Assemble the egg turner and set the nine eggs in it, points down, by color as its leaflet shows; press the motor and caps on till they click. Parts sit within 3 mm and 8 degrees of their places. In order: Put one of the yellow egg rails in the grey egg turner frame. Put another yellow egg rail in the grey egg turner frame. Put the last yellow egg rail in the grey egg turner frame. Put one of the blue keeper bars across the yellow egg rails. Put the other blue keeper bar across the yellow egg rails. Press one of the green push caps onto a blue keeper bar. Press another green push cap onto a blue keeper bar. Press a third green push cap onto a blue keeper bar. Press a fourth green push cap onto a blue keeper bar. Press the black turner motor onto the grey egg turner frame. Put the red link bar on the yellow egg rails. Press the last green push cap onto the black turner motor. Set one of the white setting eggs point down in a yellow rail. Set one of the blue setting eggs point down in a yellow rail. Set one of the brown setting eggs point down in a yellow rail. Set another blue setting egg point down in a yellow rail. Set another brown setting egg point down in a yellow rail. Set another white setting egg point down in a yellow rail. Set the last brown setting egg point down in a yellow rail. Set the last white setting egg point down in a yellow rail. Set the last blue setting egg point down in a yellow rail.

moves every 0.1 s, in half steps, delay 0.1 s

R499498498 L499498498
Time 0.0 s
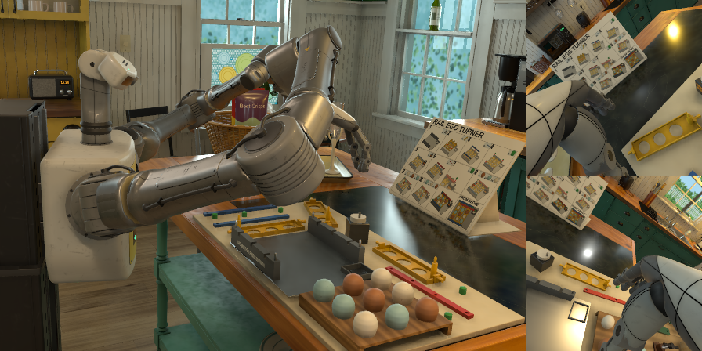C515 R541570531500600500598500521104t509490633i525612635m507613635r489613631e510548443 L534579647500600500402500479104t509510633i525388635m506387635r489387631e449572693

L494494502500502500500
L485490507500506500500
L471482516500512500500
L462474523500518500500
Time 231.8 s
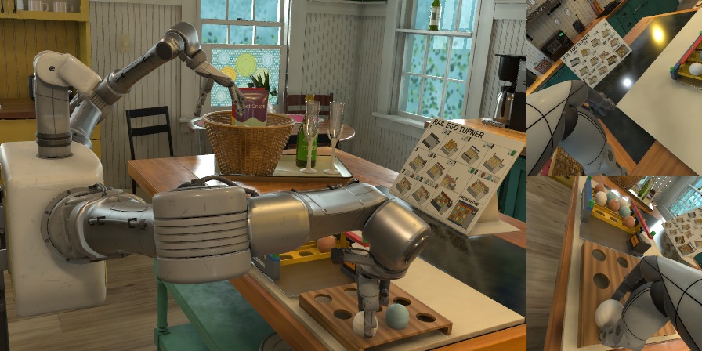C515 R553624468500600500505500600024t514521634i516576636m507548580r489544571e488556389 L472566649500600500401500488104t509510633i525388635m506387635r489387631e377566664

R499496498t501516497i501485496m500500497r500500497
R499482498t501515497m500500497r500500497
R497466503t501515497m500500497r500500497
R492456522t501516497m500500497r500501497
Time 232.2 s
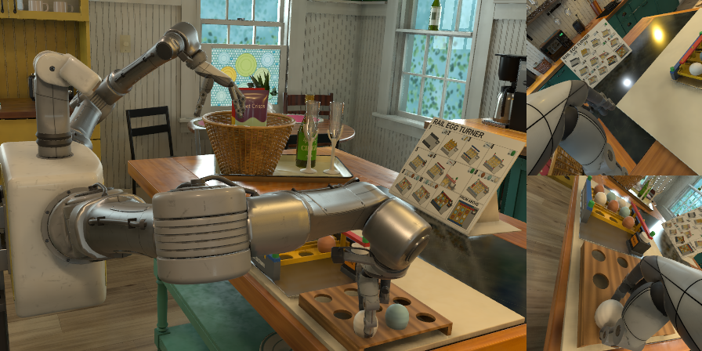C515 R553623468500600500505500600023t514522634i516575635m507548575r489544566e488556389 L472566649500600500401500488104t509510633i525388635m506387635r489387631e377566664

R486454545t501516497m500500497r500501497
R479466572t501516497m500500497r500501497e526482525
R473480593t501516497m500500497r500501497
R472484601t501516497m500500497
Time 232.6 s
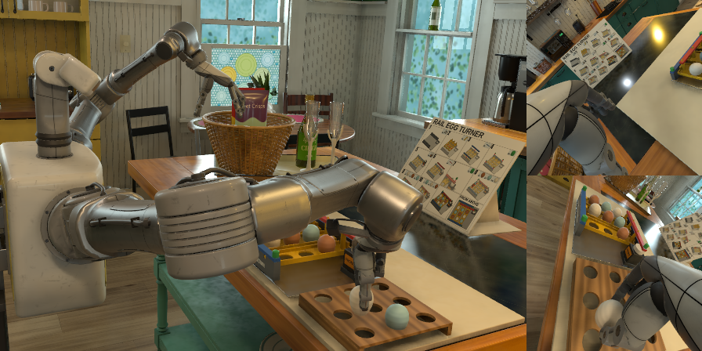C515 R550615477500600500505500600023t514522634i516575635m507548571r489545563e490554391 L472566649500600500401500488104t509510633i525388635m506387635r489387631e377566664

R472488601t501516497m500501498r500501499
R469488601t500516497
R469488601t500516497e545476558
R470488599t500516497e545472564
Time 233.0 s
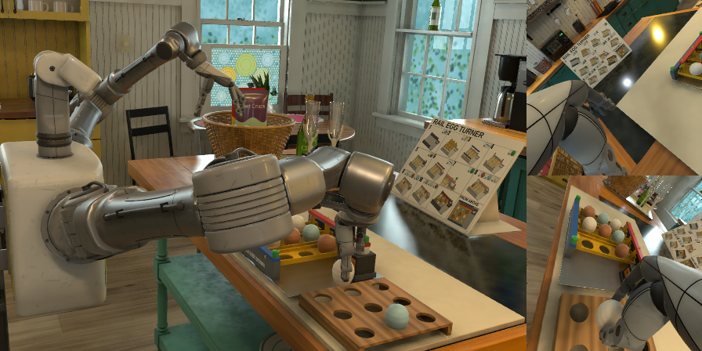C515 R545612499500600499505501600023t514522634i516575635m507548568r489546561e500550401 L472566649500600500401500488104t509510633i525388635m506387635r489387631e377566664

R470486602t500516497
R470486602t500516497
R472488601t500516497i503485497
R470488599t500516497e536474584
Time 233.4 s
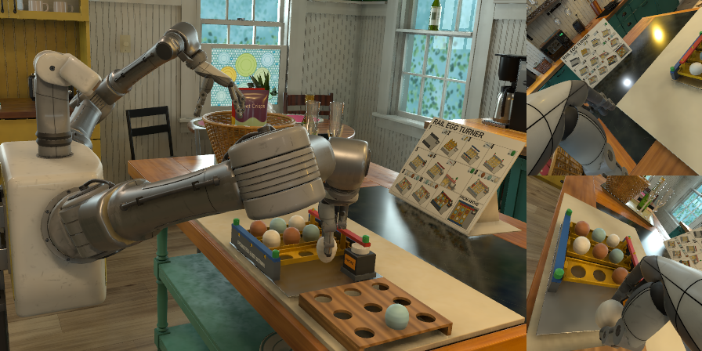C515 R539609521500600499505501600024t514522634i516575635m507549568r489546561e509544415 L472566649500600500401500488104t509510633i525388635m506387635r489387631e376566664

R472490598t500516497e533476587
R475508583t500516497e529488577
R481530562t499516497e525500562
R490536532t500516497
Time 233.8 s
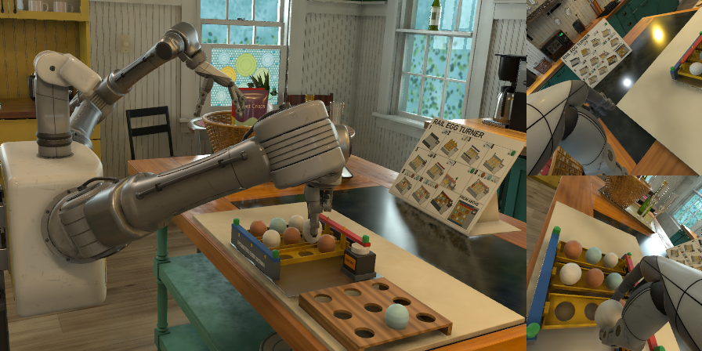C515 R534609542500600499505501600023t514522634i517575635m507549568r489546561e516539433 L472566649500600500401500488104t509510633i525388635m506387635r489387631e376566664

R496532508t500516497
R500520497t500516497
Rt500516497
Rt500516497
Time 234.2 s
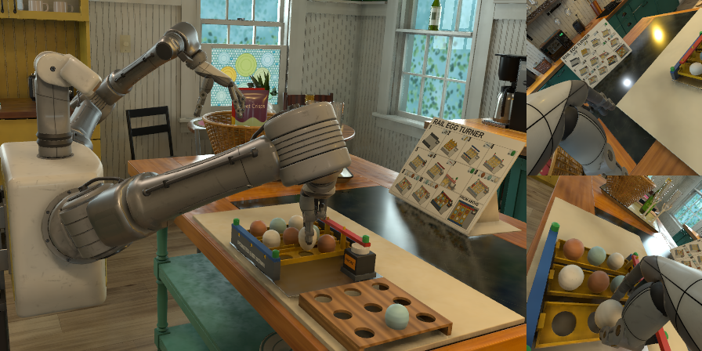C515 R533615546500600500505500600023t514522634i517575635m507549568r489546561e519541437 L472566649500600500401500488104t509510633i525388635m506387635r489387631e376566664

Rt500516497
Rt500516497
Rt500516497
R499498496t500516497
Rt500516497
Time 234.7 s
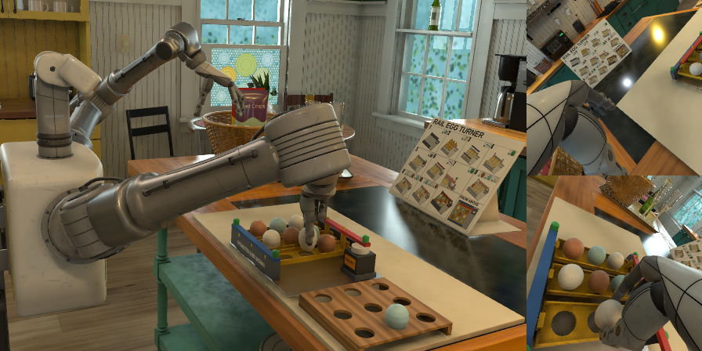C515 R533616546500600500505500600023t514522634i517575635m507549568r489546561e519541437 L472566649500600500401500488104t509510633i525388635m506387635r489387631e376566664

R499498496t500516497
Rt500516497
Rt500516497
Rt500516497
R497506500t500516497
R494518499t500516497
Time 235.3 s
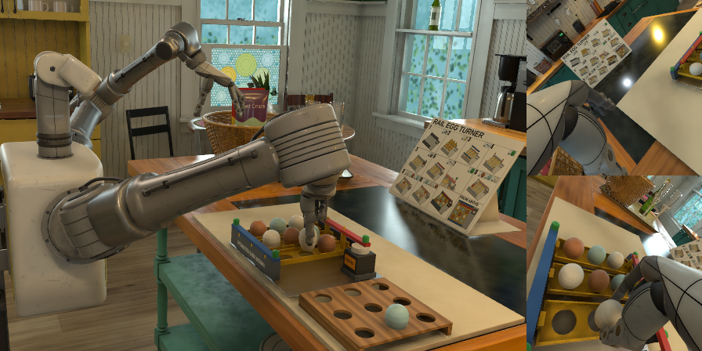C515 R533616546500600500505500600023t514522634i517575635m507549568r489546561e519541437 L472566649500600500401500488104t509510633i525388635m506387635r489387631e376566664

R494526499t500516497
R497526500t500516497
R497518500t500508499i501493499
R497508497t500499500i500499500
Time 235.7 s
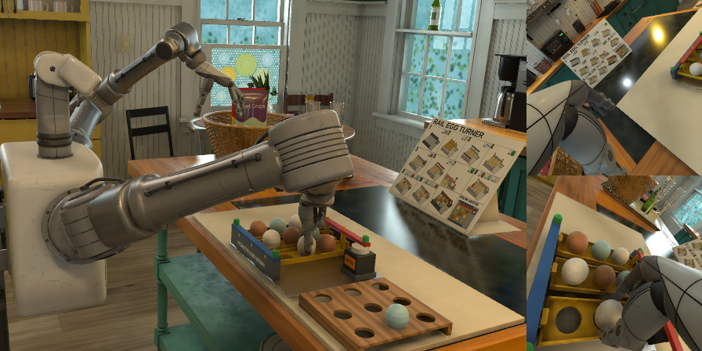C515 R532621547500600500505500600024t514522634i517575636m507549568r489546561e520543438 L472566649500600500401500488104t509510633i525388635m506387635r489387631e376566664

Ri500501500
hold
Rt500499500i500501500
hold
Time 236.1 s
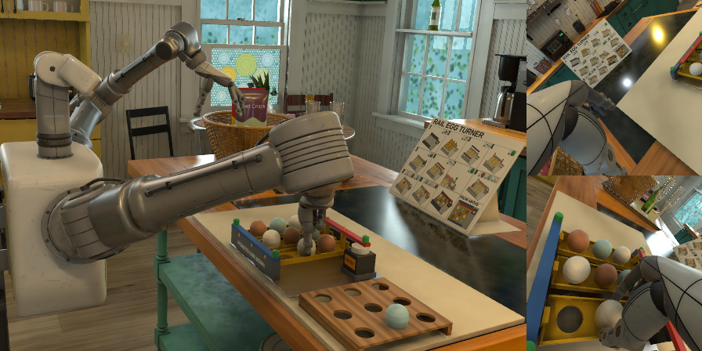C515 R532622546500600500505500600026t514520634i517577636m507549568r489546561e520544438 L472566649500600500401500488104t509510633i525388635m506387635r489387631e376566664

Rt499495500i500505500m500500501
Ri500507500m500499505r500498505
Rt500498500m500500506r500497507
Rt500501500i499503500m499500506r500498507
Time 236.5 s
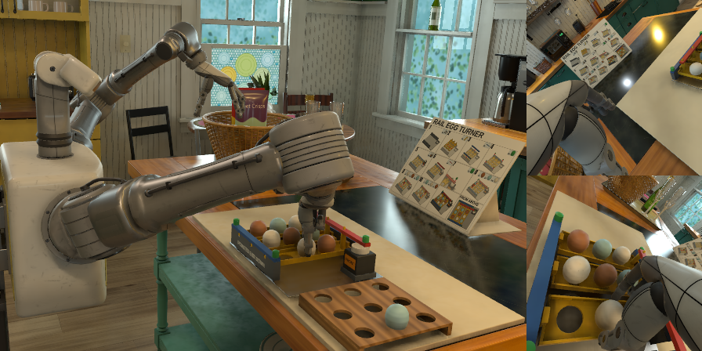C515 R532622546500600500505500600033t513516634i517583636m507548571r489545563e520544438 L472566649500600500401500488104t509510633i525388635m506387635r489387631e376566664

Rm499500506r500500505
Rm500499505r500500504
Rm500499504
hold
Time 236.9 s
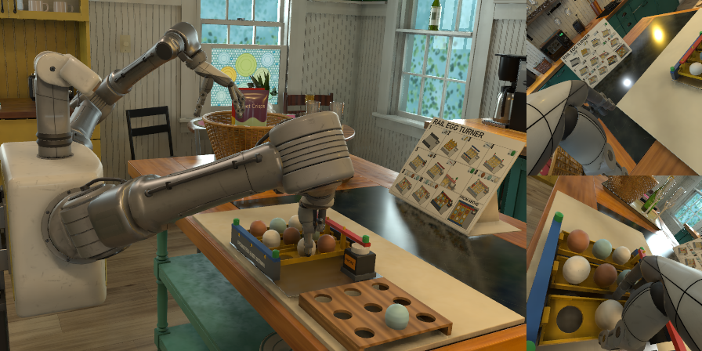C515 R532622546500600500505500600032t513517634i516584636m507547579r489543570e520544438 L472566649500600500401500488104t509510633i525388635m506387635r489387631e376566664

hold
R499482498
R502462493e490482498
R510444474
R522438451
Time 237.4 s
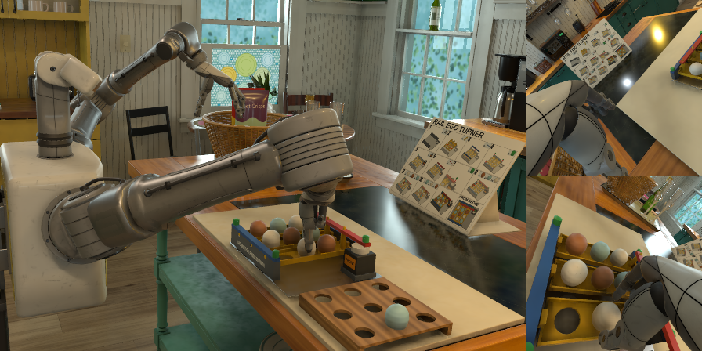C515 R533618546500600500505500600032t513517634i516584636m507547580r489543571e519542437 L472566649500600500401500488104t509510633i525388635m506387635r489387631e376566664

R537458425
R549484405
R554498396e474522431
R554500396e472520438
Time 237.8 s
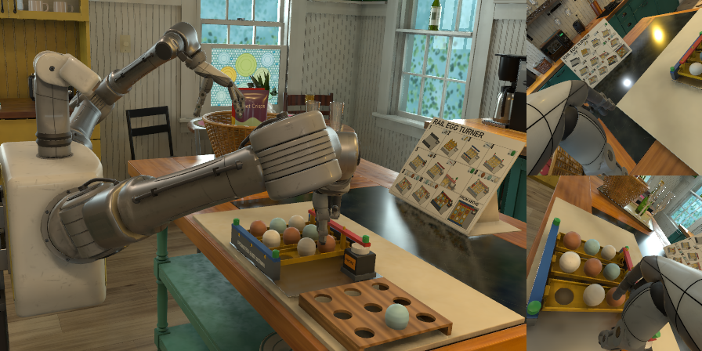C515 R540609532500600500505499600032t513517634i516584636m507547580r489543571e514543424 L472566649500600500401500488104t509510633i525388635m506387635r489387631e376566664

R553502397e472522440
R553502394e474522449
R554500396e474518456
R554500396e478518464
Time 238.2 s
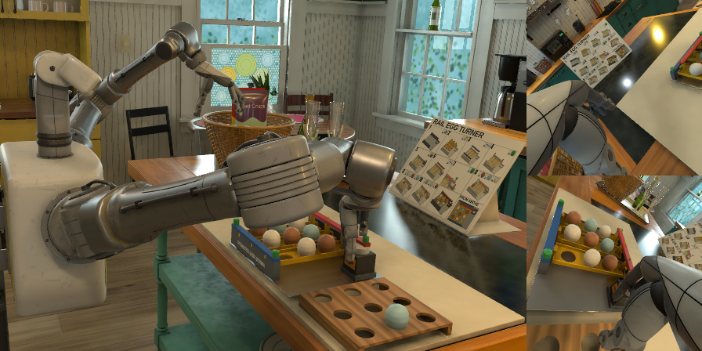C515 R551610509500600501505499600032t513517634i516584636m507547580r489543571e507547410 L472566649500600500401500488104t509510633i525388635m506387635r489387631e376566664

R554502396e480516470
R553502397e485514476
R549504405e489510483
R541510417
